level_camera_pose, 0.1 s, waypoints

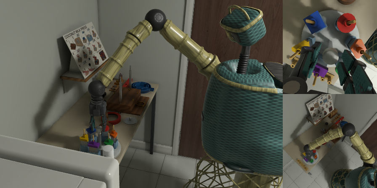R -214 842 1231, -1 100 0, 100 1 -4, 48. Camera 1005, 1 46 89, 100 -2 0
R447711558499600500600501496048

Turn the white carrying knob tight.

R447685558499600500600501496071
